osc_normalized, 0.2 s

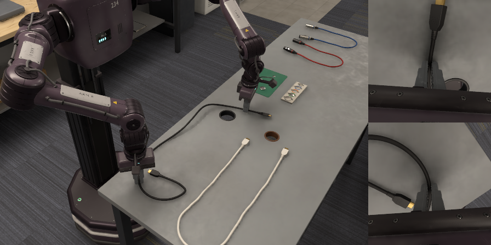R 459 -238 14, 0 0 -100, -64 -77 0, 6. L 551 306 15, 0 0 -100, 24 -97 0, 6. Base. Camera 1049 -759 956, -46 59 -66, 79 61 0

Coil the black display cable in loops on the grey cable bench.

[0.034, -0.010, 0.025, 0.000, 0.002, 0.230, 1.00, 0.004, 0.019, 0.058, -0.003, -0.005, 0.020, 1.00, 0.000, 0.000, 0.000]
